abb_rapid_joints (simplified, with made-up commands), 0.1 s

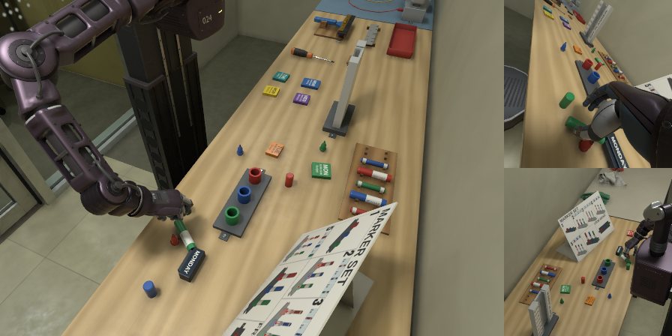R joints -53 82 10 82 -33 50 75, 275 -432 66, -4 13 -99, 58 81 8, 36, tips 13 15 105, 20 64 105, 5 64 105, -8 33 56, -18 32 50. Torso joints 728. Base. Camera 647 -727 695, -33 60 -73, 87 49 2
MoveAbsJ [-52.5,81.7,10.2,82.4,-32.9,50.1,75.3], v10, fine, tool0;
g_MoveTo 36.2;
Set_thumb [12.9,14.7,104.6];
Set_index [19.8,63.5,105.2];
Set_middle [5.1,63.6,105.1];
Set_ring [-8.5,33.4,55.6];
Set_little [-18.1,32.5,49.7];
Set_torso [727.9];
Set_base [0.0,0.0,0.0];

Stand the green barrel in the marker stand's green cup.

MoveAbsJ [-53.4,81.6,11.2,82.8,-33.3,49.9,75.6], v300, fine, tool0;
Set_thumb [12.9,14.9,104.5];
Set_index [19.7,64.1,105.2];
Set_middle [5.1,63.7,105.1];
Set_ring [-8.5,33.3,55.6];
Set_little [-17.9,32.4,49.7];
Set_base [10.3,-37.7,4.0];
